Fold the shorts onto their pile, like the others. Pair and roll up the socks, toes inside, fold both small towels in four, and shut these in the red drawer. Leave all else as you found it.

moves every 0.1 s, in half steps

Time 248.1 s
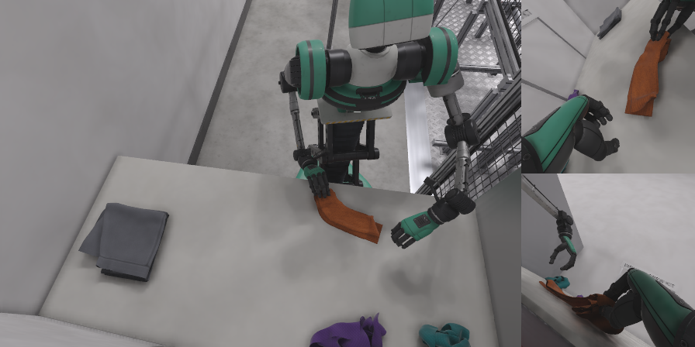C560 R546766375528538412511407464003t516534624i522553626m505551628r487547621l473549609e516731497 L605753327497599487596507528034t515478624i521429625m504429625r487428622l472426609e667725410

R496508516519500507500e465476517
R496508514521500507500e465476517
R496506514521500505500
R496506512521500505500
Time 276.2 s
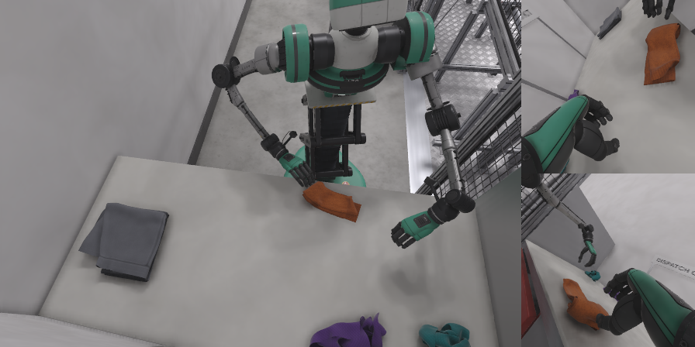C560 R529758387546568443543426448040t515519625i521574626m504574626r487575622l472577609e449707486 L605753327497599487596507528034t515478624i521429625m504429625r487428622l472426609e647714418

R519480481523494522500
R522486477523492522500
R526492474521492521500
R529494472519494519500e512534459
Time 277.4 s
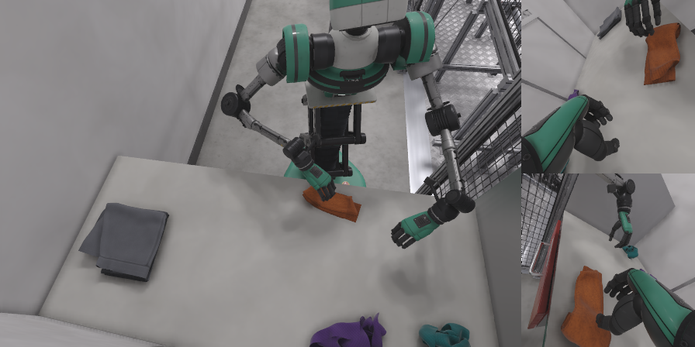C560 R542757374512598488572483433040t515519625i521574626m504574626r487575622l472577609e460722455 L605753327497599487596506528034t515478624i521429625m504429625r487428622l472426609e647714418

R511502494514494514500
R507500495509496509500
hold
R502500500502500502500
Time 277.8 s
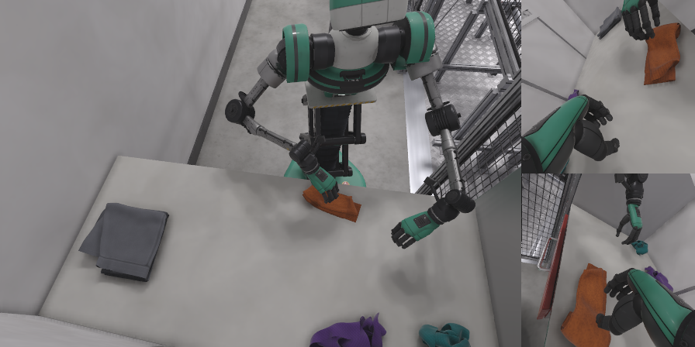C560 R544757373505600495575493434040t515519625i521574626m504574626r487575622l472577609e463723449 L605753327497599487596506528034t515478624i521429625m504429625r487428622l472426609e647714418

hold
hold
R500504500502498502500t500498500i500502500m500503500r500502500l500502500
R500508500503496505500t500492500i500508500m500508500r500508500l501505500
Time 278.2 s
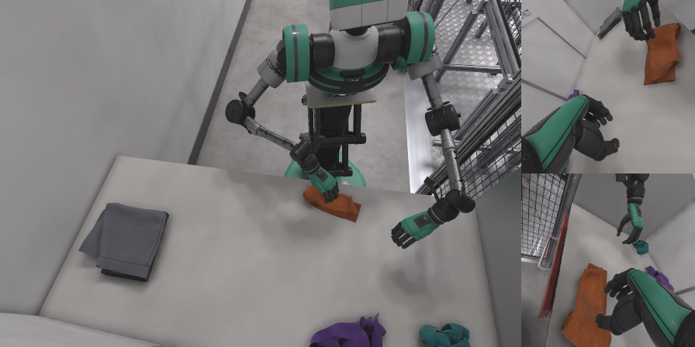C560 R544757373504600496575494435041t515519625i521575626m504575626r487575622l472577609e464724448 L605753327497599487596507528034t515478624i521429625m504429625r487428622l472426609e647714418

R500514500507496507500t500490500i500509500m500510500r500510500l501507500
R500518502509494509500i500507500
R502520502509494509500r500503500
R502520502507496509500t500499500l499503500
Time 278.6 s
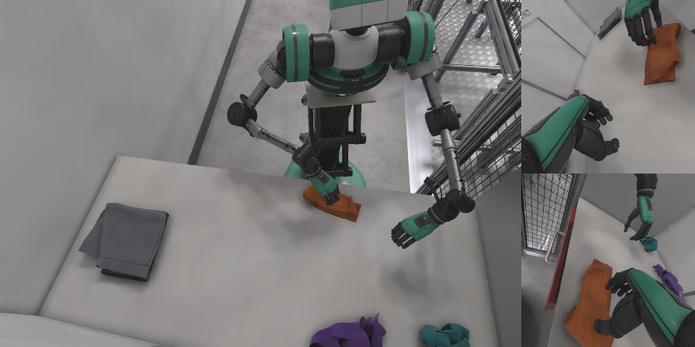C560 R544761374498600502578502437059t515509625i521584626m504584626r487585622l473584609e466724445 L605753327497599487596506528034t515478624i521429625m504429625r487428622l472426609e647714418

R500522502507498509500
R498520500507500509500
R500518502507500507500
R500516500505500507500
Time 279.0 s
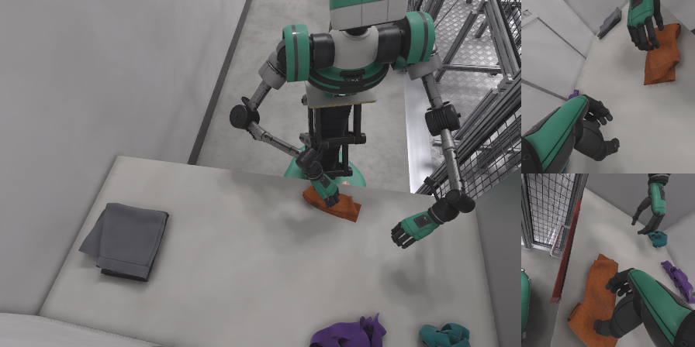C560 R543765374492599507578510438060t515509625i521584626m504585626r487585622l472587609e468725443 L605753327497599487596506528034t515478624i521429625m504429625r487428622l472426609e647714418

R500512500
R500508500502500502500
R500504502
hold
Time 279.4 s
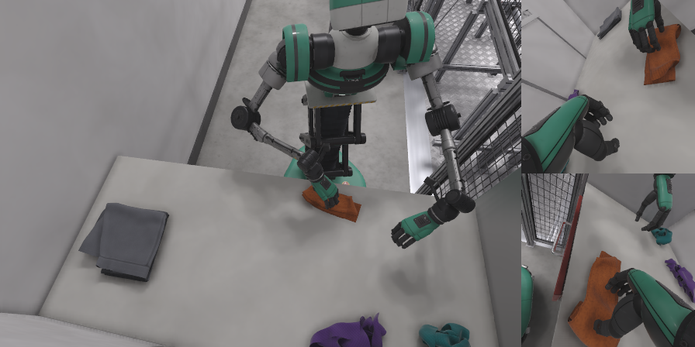C560 R543767374490599508578513438060t515509625i521584626m504585626r487585622l472587609e469726442 L605753327497599487596507528034t515478624i521429625m504429625r487428622l472426609e647714418

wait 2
R500502500
R500504500
R500508502
R500508502
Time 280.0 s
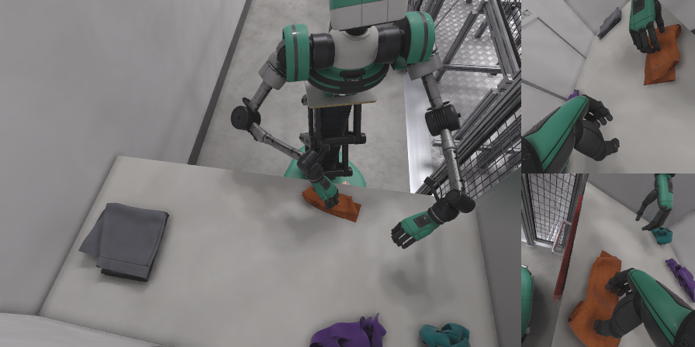C560 R543768374490599508578513438060t515509625i521584626m504585626r487585622l472587609e469726442 L605753327497599487596507528034t515478624i521429625m504429625r487428622l472426609e647714418

R498508502
R498508500
R498508500
R500508502
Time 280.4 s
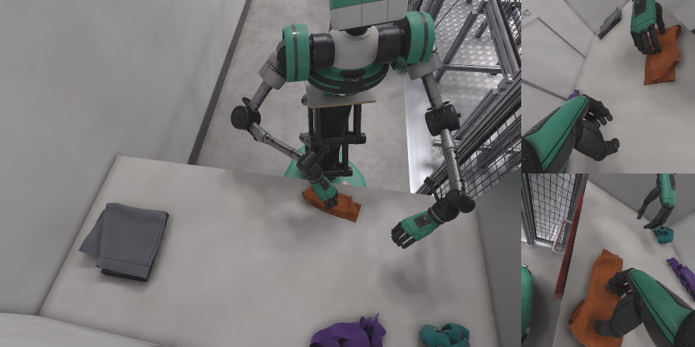C560 R543770374490599508578513438060t515509625i521584626m504585626r487585622l472587609e469726443 L605753327497599487596507528034t515478624i521429625m504429625r487428622l472426609e647714418

R500508502
R500508500
R500506500
R500506500
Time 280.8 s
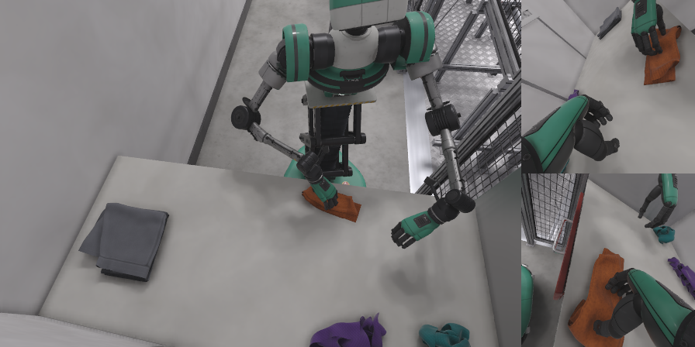C560 R543771375490599508578513438061t515508624i521584626m504585625r487585622l472587609e469726443 L605753327497599487596507528034t515478624i521429625m504429625r487428622l472426609e647714418

hold
Rt500502500
hold
R498504500500500500500
hold
R500506500t500502500
R500508502500500502500t500503500
R500508502502500502500
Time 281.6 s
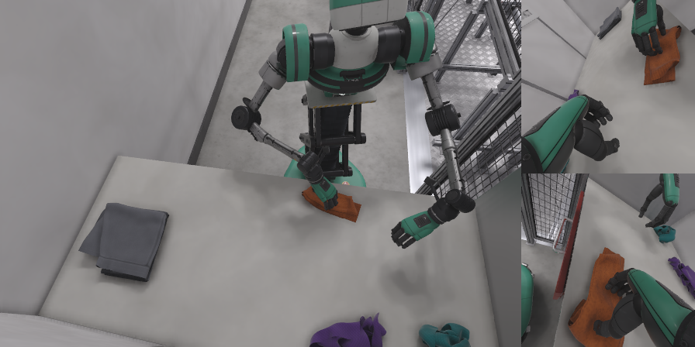C560 R543771375489599509578514438061t515508624i521584626m504584625r487585622l472587609e469726443 L605753327497599487596507528034t515478624i521429625m504429625r487428622l472426609e647714418

R498508500502500502500
hold
Rm499500500
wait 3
Rt501503500
hold
hold
Rt500504500i500499500m500498500r500498500l500497500
Rt500506500i500496500m500495500r500495500l500494500
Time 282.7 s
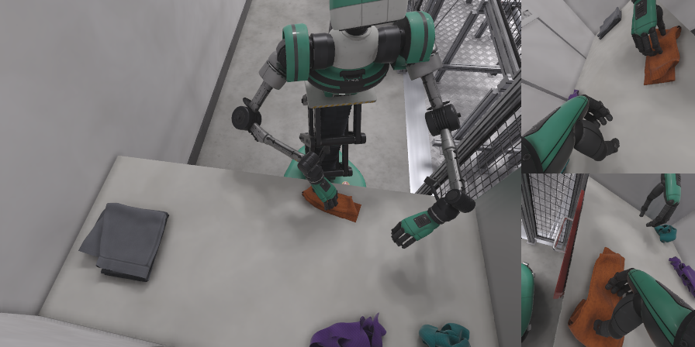C560 R543771375488599509577515439059t515509624i521584626m504583625r487584622l472585609e470727442 L605753327497599487596507527034t515478624i521429625m504429625r487428622l472426609e647714418

hold
Ri500495500m500495500r500495500l500495500
R500508502i500495500m500495500r500495500l500494500
Ri500495500m500495500r500495500l500494500
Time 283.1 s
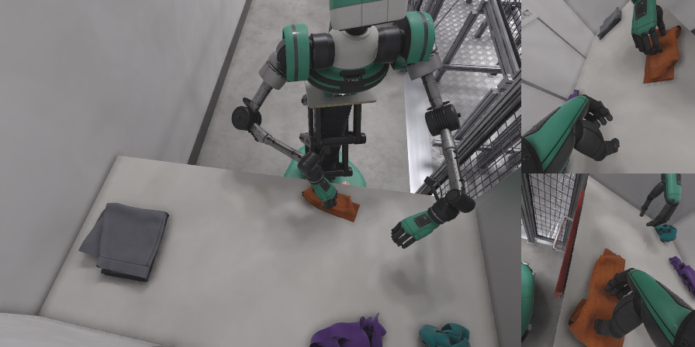C560 R543771375488599509577515438053t515510624i521578626m504578625r487578622l472578609e470727442 L605753327497599487596507527034t515478624i521429625m504429625r487428622l472426609e647714418

Rt500501500i500495500m500495500r500495500l500494500
Ri500495500m500495500r500495500l500494500
Ri500495500m500495500r500495500l500494500
Ri500495500m500495500r500495500l500495500
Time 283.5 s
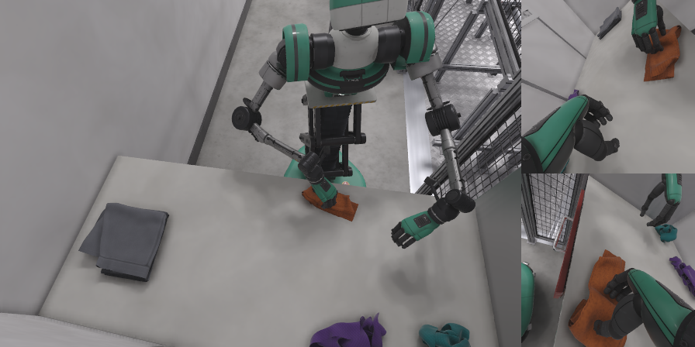C560 R543771375488599509577515439048t515509624i521572626m504571625r487572622l472570609e470727442 L605753327497599487596507528034t515478624i521429625m504429625r487428622l472426609e647714418

Ri500494500m500495500r500495500l501495500
Ri500494500m500495500r500495500l501495500
Ri500494500m500495500r500495500l500495500
Ri500494500m500495500r500495500l500495500
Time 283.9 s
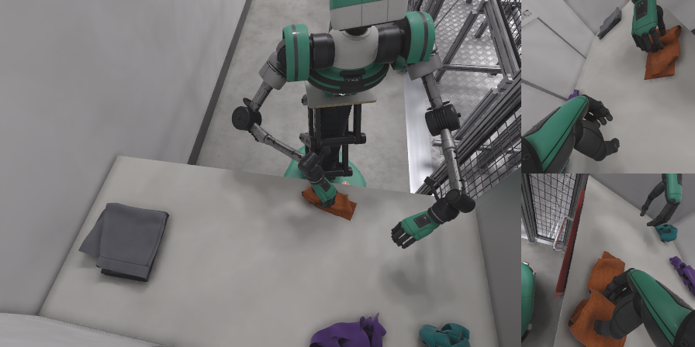C560 R543772375488599509577516439041t515509624i521565626m504565625r487565622l472563609e470727442 L605753327497599487596507528034t515478624i521429625m504429625r487428622l472426609e647714418

R498508500i500494500m500495500r500495500l500495500
Ri500494500m500495500r500495500l500495500
Ri500494499m500495500r500495500l500495500
Ri500493499m500495500r500495500l500495500
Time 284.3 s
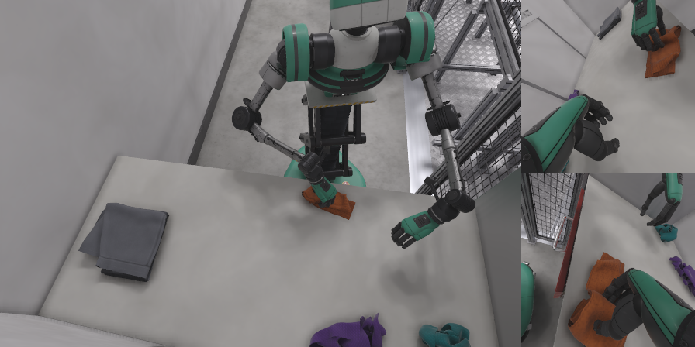C560 R543772374488599509577516439034t515509624i521557625m504558625r487558622l472557609e470727442 L605753327497599487596507528034t515478624i521429625m504429625r487428622l472426609e647714418

Ri500494500m500495500r500495500l500495500
Rm500495500r500494500l500495500
Ri500495500m500495500r500494500l500495500
Ri500494499m500495500r500494500l500496500
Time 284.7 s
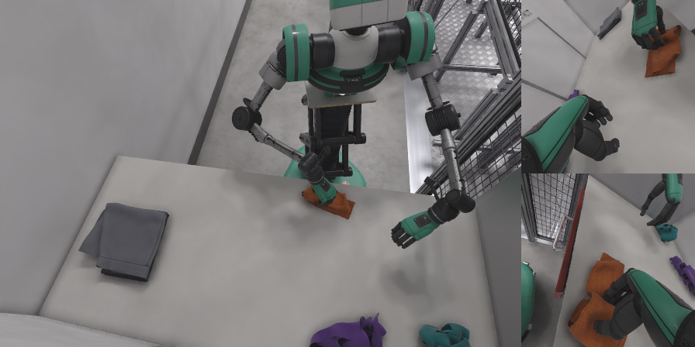C560 R543772374488599509577516439028t515509624i521552626m504553626r487551622l472551609e470727442 L605753327497599487596507528034t515478624i521429625m504429625r487428622l472426609e647714418

Ri500494498m500494499r500495500
Rt500510500i500498499m500499499
Rt501524498i499493497m501497498
Rt502538493i498486494m501494497
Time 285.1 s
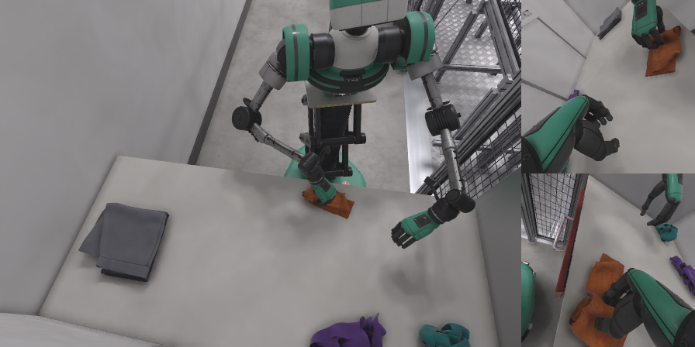C560 R542772375487599510577516438016t515516624i521546624m504549624r487547622l472549609e470727442 L605753327497599487596507527034t515478624i521429625m504429625r487428622l472426609e647714418

Rt504547485i498480490m501489495
Rt505541485i497482490m501489495
R500508500t505540484i497482490
Rt505540484
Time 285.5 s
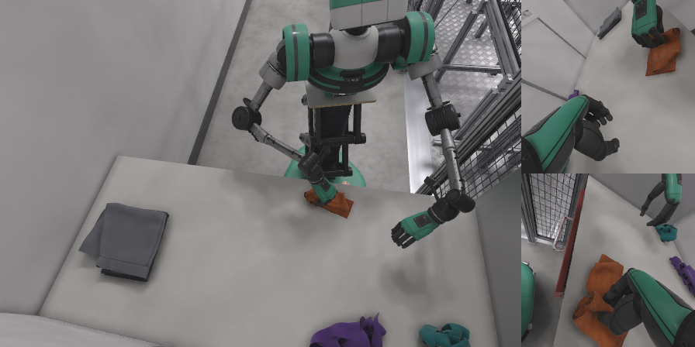C560 R543771375488599509577516438006t515524624i521545624m503546624r487547622l472549609e470727442 L605753327497599487596507527034t515478624i521429625m504429625r487428622l472426609e647714418

Rt505541484
hold
R500506500t505541483m502490495
Rt505541483
R500508500
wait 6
R500506500
hold
R500508500
hold
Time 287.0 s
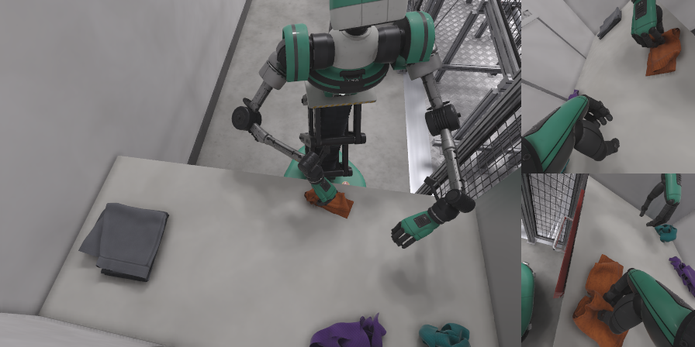C560 R543771375488599509577515438006t515525624i521546624m503546625r487547622l472549609e470727442 L605753327497599487596507527034t515478624i521429625m504429625r487428622l472426609e647714418

hold
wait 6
R498498500497500495500
R498496502492500489500
R495490503487500482500
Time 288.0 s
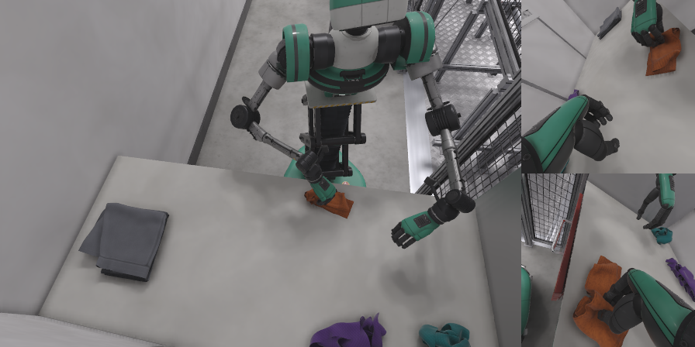C560 R543770374492600506578510438005t515526624i521546624m503546625r487547622l472549609e468726444 L605753327497599487596507528034t515478624i521429625m504429625r487428622l472426609e647714418

R495484503484500475500
R494482501480500473500
R494482501480500473500
R494484501480502475500
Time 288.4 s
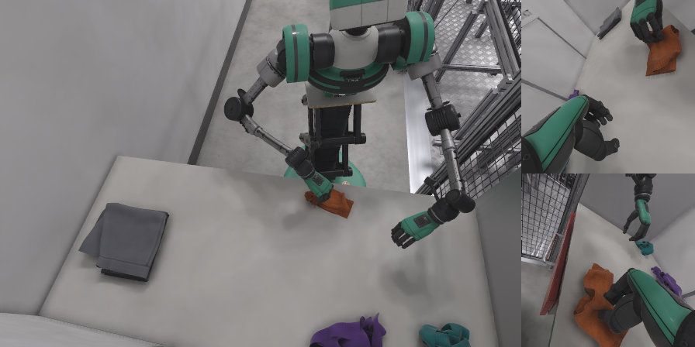C560 R542766374511599492578487438005t515527624i521547625m503547626r487547622l472549609e462724452 L605753327497599487596507528034t515478624i521429625m504429625r487428622l472426609e647714418

R494486499480502475500
R496486499478502474500
R494486499478504474500
R494490499480504473500
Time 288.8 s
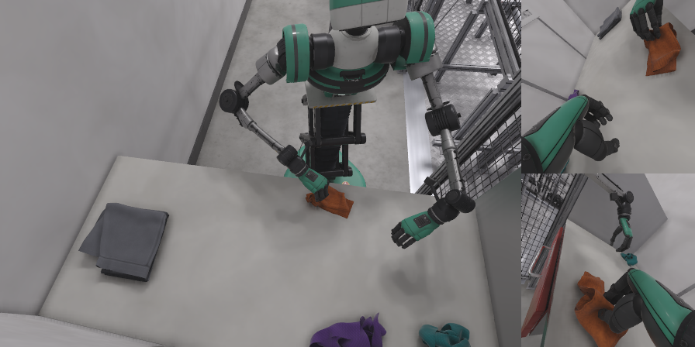C560 R542764374526594479573467440005t515528624i521548625m503548626r487547622l472549609e457721461 L605753327497599487596507528034t515478624i521429625m504429625r487428622l472426609e647714418

R496492499480502473500
R496492497480502475500
R494494497479502477500e491490517
R494498497481504477500
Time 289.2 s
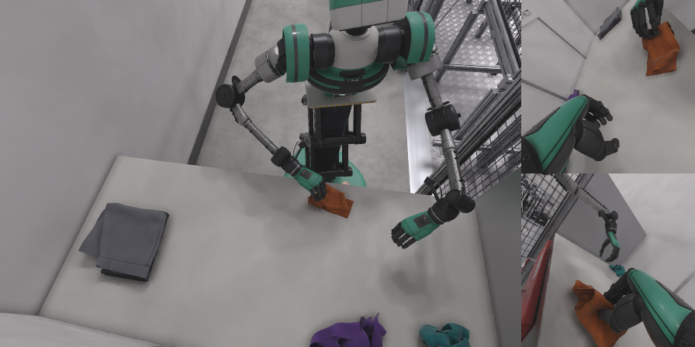C560 R542762373543583464563444447005t515528624i521549625m503548627r487548622l472549609e454717465 L605753327497599487596507528034t515478624i521429625m504429625r487428622l472426609e647714418

R494498497479504477500
R496496499478504474500
R494498501478504474500
R494498499477504476500
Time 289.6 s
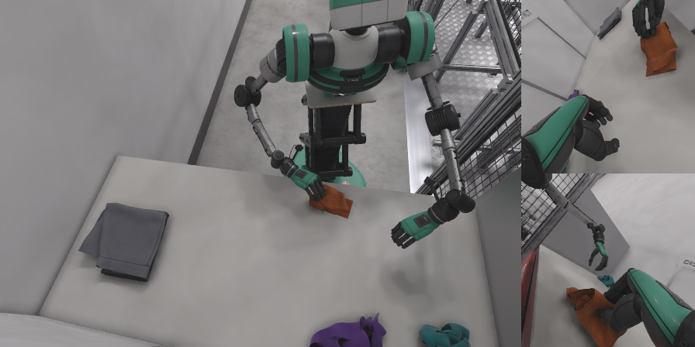C560 R541761372554570453552428454005t515529624i521549625m503549627r487548622l472549609e469733480 L605753327497599487596507527034t515478624i521429625m504429625r487428622l472426609e647714418

R494500499477502476500
R494502501479502477500
R491504503481502479500
R487506508486502486500
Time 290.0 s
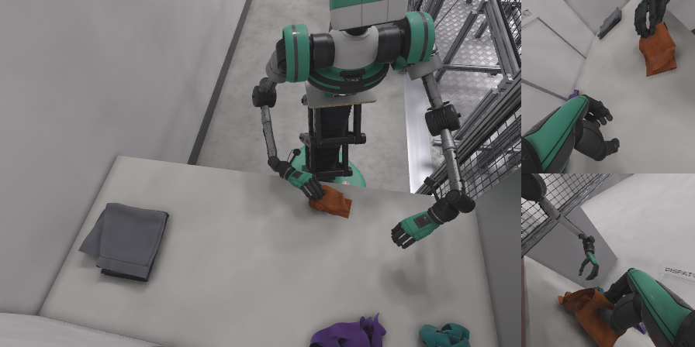C560 R540761372564551442537414466005t515529623i521550625m503549627r487548622l472549609e487742487 L605753327497599487596507528034t515478624i521429625m504429625r487428622l472426609e647714418

R482508511491502491500
R484508512
R489508508498500498500
hold
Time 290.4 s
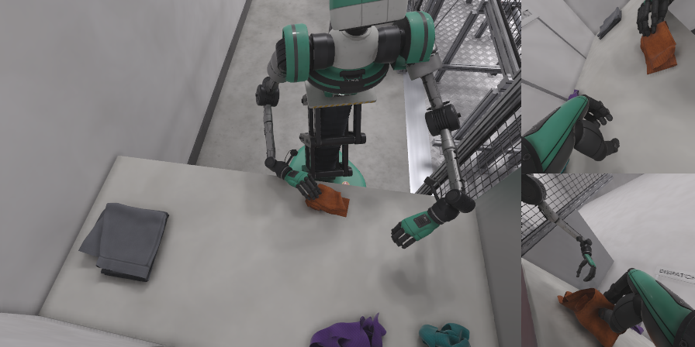C560 R537762374565547440534412468005t515529623i521550625m503549627r487548622l472549609e490743489 L605753327497599487596507528034t515478624i521429625m504429625r487428622l472426609e647714418

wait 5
R500498500
hold
hold
hold
R500498500498504498500
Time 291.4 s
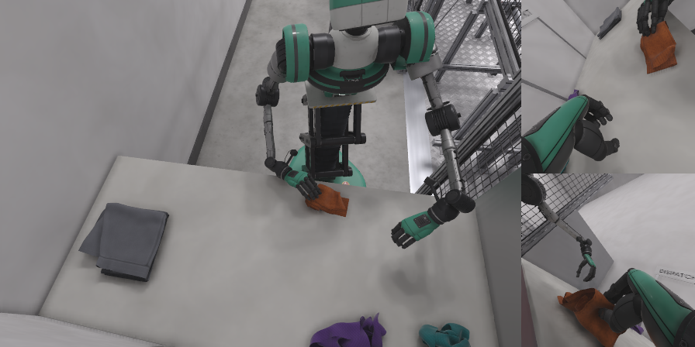C560 R537762374565547440534412468005t515529623i521550625m503549627r487548622l472549609e490743489 L605753327497599487596507528034t515478624i521429625m504429625r487428622l472426609e647714418

R500496498498510498500e512502512
R503496496496516497500
R503496496494522497500
R503496496495524495500
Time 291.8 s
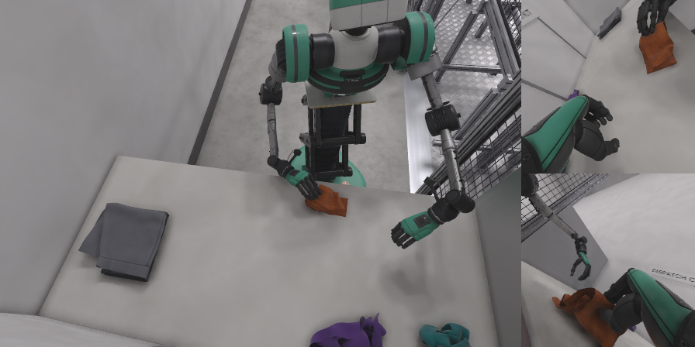C560 R537761373559544433529410467005t515529623i521550625m503549627r487548622l472549609e496744492 L605753327497599487596506528034t515478624i521429625m504429625r487428622l472426609e647714418

R503496496493524495500
R500498498489522492500
R498498498487520492500
R498500500485516492500e552502504
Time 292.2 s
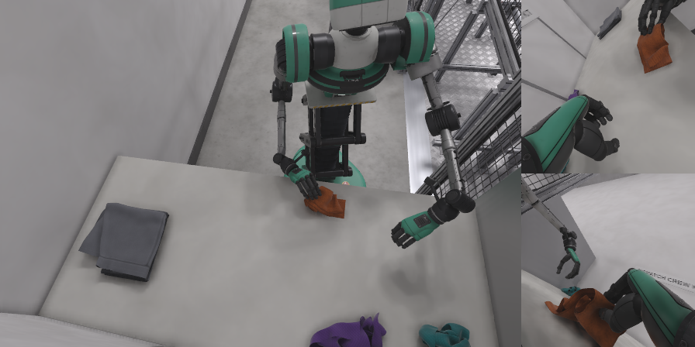C560 R537760372550537422520407469005t514529623i521550625m503549627r487548622l472549609e508745496 L605753327497599487596507528034t515478624i521429625m504429625r487428622l472426609e647714418

R496502501485514492500e534500501
R493506507489508492500
R488510512e497500504
R488510514496500497500e489498506
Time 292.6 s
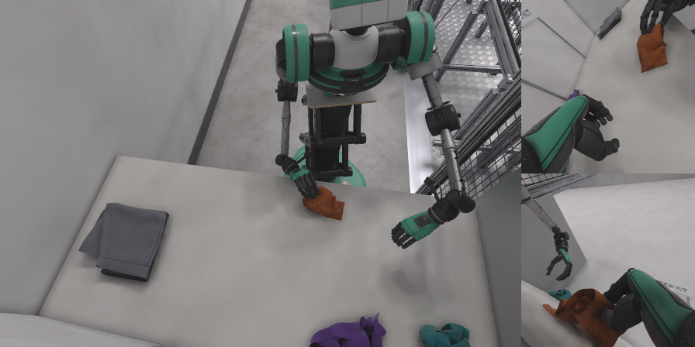C560 R535761373546529416514404475005t514530623i521550625m503550627r487548622l472549609e513745496 L605753327497599487596507527034t515478624i521429625m504429625r487428622l472426609e647714418

R488508514e491498507
R488506512500500500500e497496508
R488506512
R493504509
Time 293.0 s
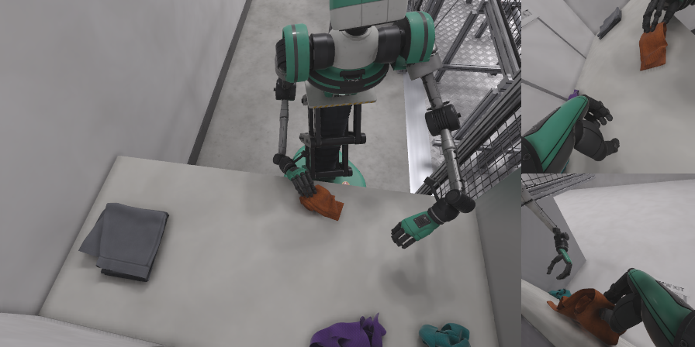C560 R532763376546528416514404475005t514530623i521550625m503550627r487548622l472549609e511744498 L605753327497599487596507528034t515478624i521429625m504429625r487428622l472426609e647714418

R495502507502500500500
hold
hold
R500500500
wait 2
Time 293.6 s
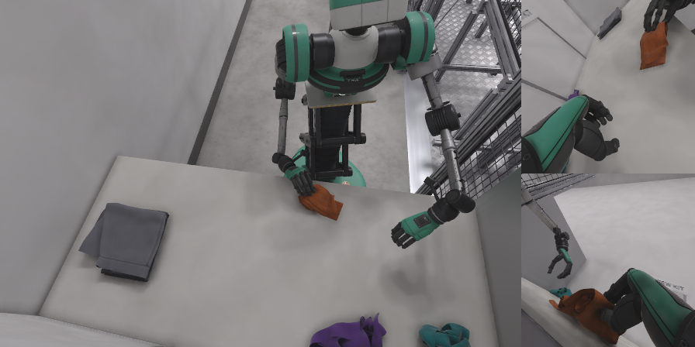C560 R532763377546529416514404474005t514530623i521550625m503550627r487548622l472549609e511744499 L605753327497599487596507528034t515478624i521429625m504429625r487428622l472426609e647714418

R497500504
R493502505502500502500
R491504509504498503500
R488506512505498505500
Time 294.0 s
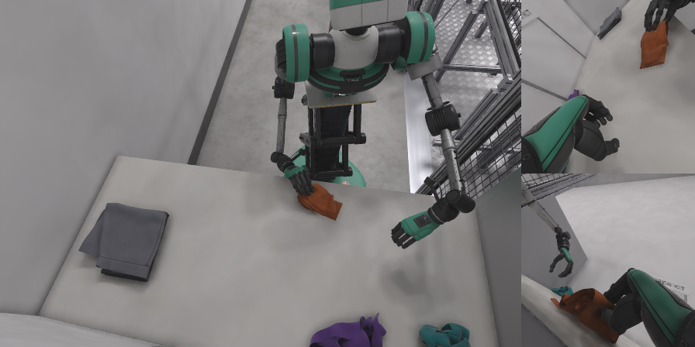C560 R531764378546531417515405473005t514530623i521550625m503550627r487548622l472549609e510743499 L605753327497599487596507527034t515478624i521429625m504429625r487428622l472426609e647714418

R486508514509498505500
R486508512513496508500
R488506512515494508500
R488506510517494509500
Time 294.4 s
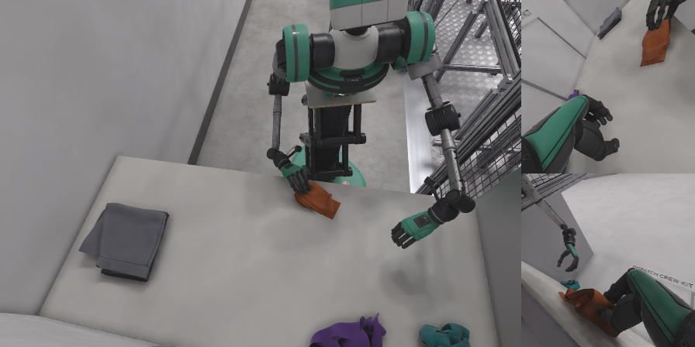C560 R528766381547542422522409464005t514529623i521550625m503549627r487548622l472549609e504741503 L605753327497599487596507528034t515478624i521429625m504429625r487428622l472426609e647714418

R488504510517494511500
R490504511517494511500
R493504509517494511500
R493502507515496508500e449482504
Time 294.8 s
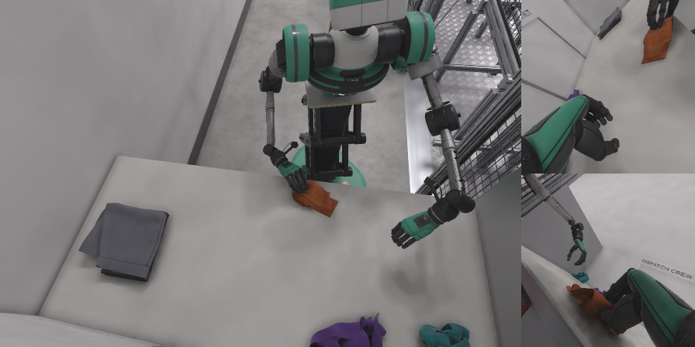C560 R526767383546554430530416455005t514529623i521549625m503549627r487548622l472549609e494738505 L605753327497599487596507528034t515478624i521429625m504429625r487428622l472426609e647714418

R495502505511496508500
R495502503507498505500
R498500502504498503500
hold
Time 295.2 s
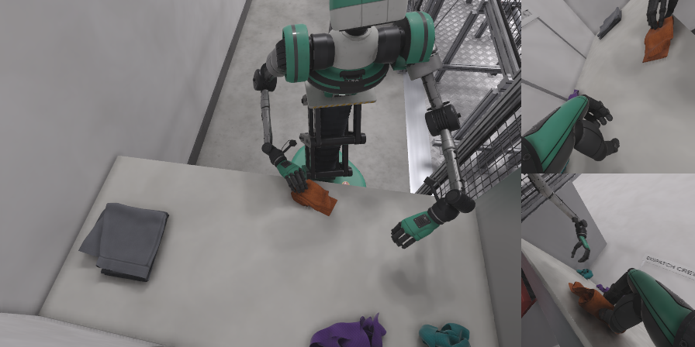C560 R525768384546559433534419452005t514529623i521549625m503549627r487548622l472549609e488736505 L605753327497599487596507528034t515478624i521429625m504429625r487428622l472426609e647714418

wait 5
R500502500
hold
hold
hold
Rt505533486i497481490m502490493r500502500l500502500
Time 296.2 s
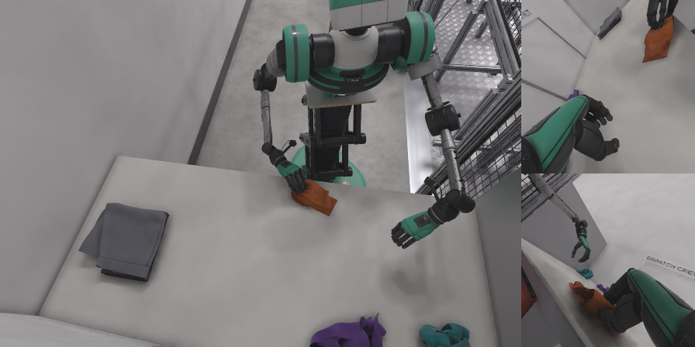C560 R525768384546558433534419452005t514529623i521549625m503549627r487548622l472549609e488736505 L605753327497599487596507528034t515478624i521429625m504429625r487428622l472426609e647714418

Rt503517495i499499499m501506499r500508500l498510501
Rt501497500i500520502m501522501r499523500l499521501
Rt501489501i500525500m501520500r499522501l500522500
Rt501484502i499523498m502515498r501514499
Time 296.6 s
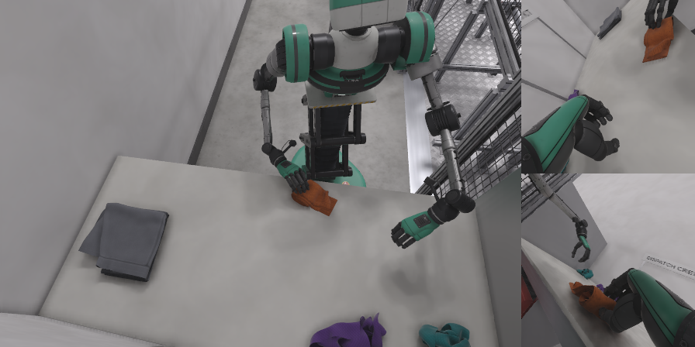C560 R525768384546559433534419452024t515527623i521565627m503567627r486567623l471568610e488736505 L605753327497599487596507528034t515478624i521429625m504429625r487428622l472426609e647714418

Rt500489501i499512498m501510498r501509499l501509499
Rt500497500i500503499m501506499l501506499
Ri500499500m500503500
hold
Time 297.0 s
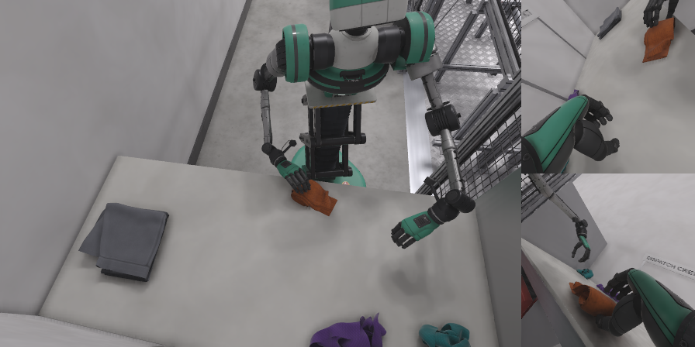C560 R525768384546559433534419452043t515518624i521576625m504576625r487576622l472578609e488736505 L605753327497599487596507528034t515478624i521429625m504429625r487428622l472426609e647714418

hold
Re510502502
R500498500e528508502
Re544514503
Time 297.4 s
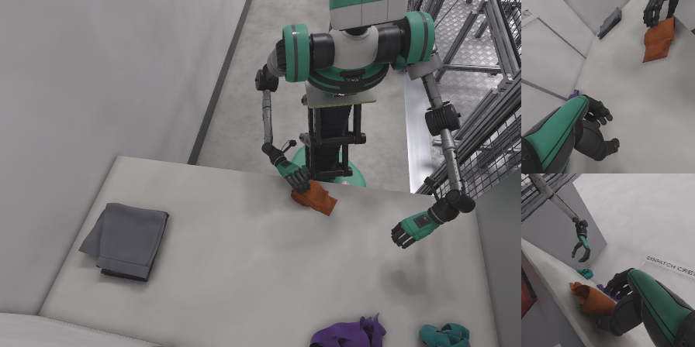C560 R525768384546559433534419452043t515518624i521576625m504576625r487576622l472578609e490736505 L605753327497599487596507527034t515478624i521429625m504429625r487428622l472426609e647713418

Re552516502
Re548514501
R500496500
R498494500e516504500
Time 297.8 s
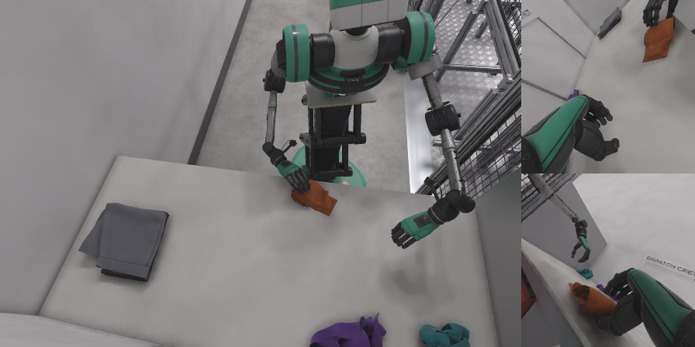C560 R525768384546559433534419452043t515518624i521576625m504576625r487576622l472578609e499739506 L605753327497599487596507528034t515478624i521429625m504429625r487428622l472426609e647714418

R498494502
R498492502
R497492504
R497492504
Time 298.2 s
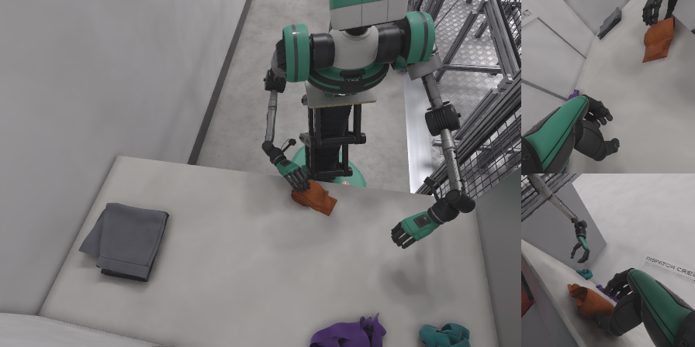C560 R524766384546559433534419452043t515518624i521576625m504576625r487576622l472578609e500739506 L605753327497599487596507527034t515478624i521429625m504429625r487428622l472426609e647714418

R497492506
R495492507
R495490509
R492486513
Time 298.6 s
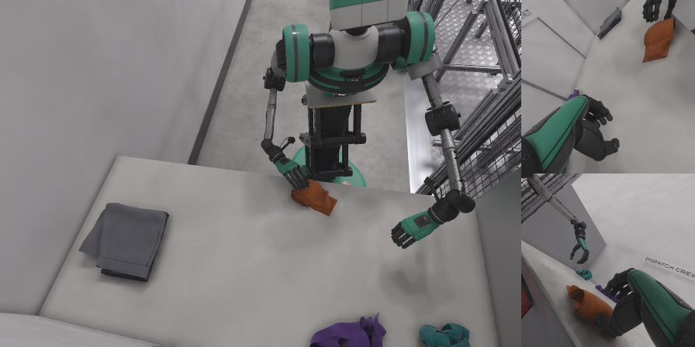C560 R523764386546559433534419452043t515518624i521576625m504576625r487576622l472578609e499738508 L605753327497599487596507528034t515478624i521429625m504429625r487428622l472426609e647714418

R487480518
R487476520504500503500
R489472517509498507500
R495470507514496512500
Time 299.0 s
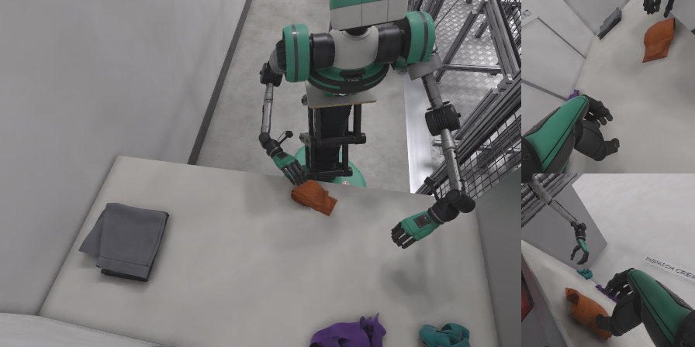C560 R521760389544563436537423449043t515518624i521576625m504576625r487576622l472578609e496734512 L605753327497599487596507528034t515478624i521429625m504429625r487428622l472426609e647714418

R503468494520494517500
R511472483524494518500e364448463
R516482478525494520500e348434434
R522488475523494520500e368436415
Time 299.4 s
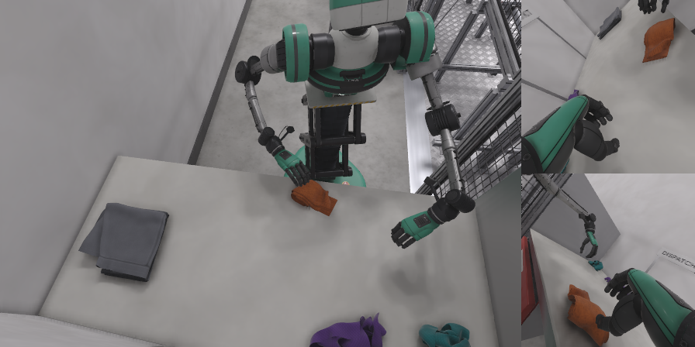C560 R523756386537579450549438439043t515518624i521576625m504576625r487576622l472578609e470724505 L605753327497599487596506528034t515478624i521429625m504429625r487428622l472426609e647714418

R527490472522494518500e422468417
R529492470522494516500e480514432
R527494470522496518500e512540439
R527496472523496520500
